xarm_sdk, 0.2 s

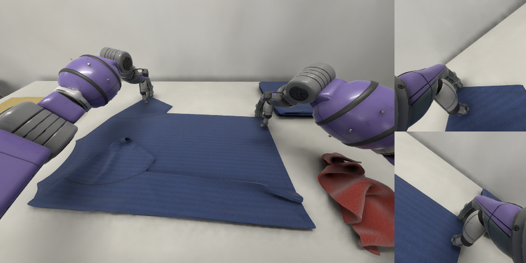R 601 -250 823, 0 0 -100, 100 -6 0, 44, tips 15 17 125, 21 76 126, 4 77 126, -13 77 121. L 763 234 821, 0 0 -100, -100 6 0, 45, tips 15 -17 125, 21 -77 125, 4 -77 126, -12 -78 122. Base. Head 0 46. Camera 205 0 1159, 70 0 -72, 0 -100 0
right.set_servo_cartesian([600.6, -249.6, 823.2, -180.0, 0.1, 86.6])
right.set_gripper_position(394)
right.move_thumb(15.1, 17.3, 124.6)
right.move_index(21.2, 76.4, 125.6)
right.move_middle(4.3, 77.1, 125.5)
right.move_ring(-12.6, 77.5, 121.5)
left.set_servo_cartesian([762.6, 233.6, 820.5, -179.8, 0.0, -93.2])
left.set_gripper_position(400)
left.move_thumb(14.9, -16.7, 124.6)
left.move_index(21.5, -76.7, 125.5)
left.move_middle(4.0, -76.9, 125.7)
left.move_ring(-12.5, -77.5, 121.7)
base.move(0.0, 0.0, 0.0)
head.move(-0.1, 45.8)

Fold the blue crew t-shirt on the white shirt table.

right.set_servo_cartesian([601.6, -249.7, 816.6, -180.1, 0.1, 86.6])
right.set_gripper_position(392)
right.move_thumb(15.0, 17.6, 124.5)
right.move_index(21.1, 76.6, 125.6)
right.move_middle(4.3, 76.4, 125.5)
right.move_ring(-12.5, 77.0, 121.5)
left.set_servo_cartesian([762.6, 233.6, 815.6, -179.8, 0.0, -93.2])
left.set_gripper_position(401)
left.move_thumb(14.6, -17.2, 124.6)
left.move_index(21.4, -76.1, 125.4)
left.move_middle(4.0, -76.3, 125.6)
left.move_ring(-12.4, -76.8, 121.7)
head.move(-0.2, 45.8)
